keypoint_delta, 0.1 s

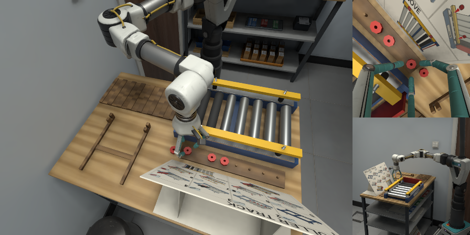R -3 624 301, 0 100 0, -100 0 1, 45, tips 0 -29 200, 25 15 199, -25 15 200. Base. Camera 683, -6 82 57, 100 7 0

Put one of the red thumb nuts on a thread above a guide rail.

R500509499495499501504499502t500500500i500500500m500501500 B500500500
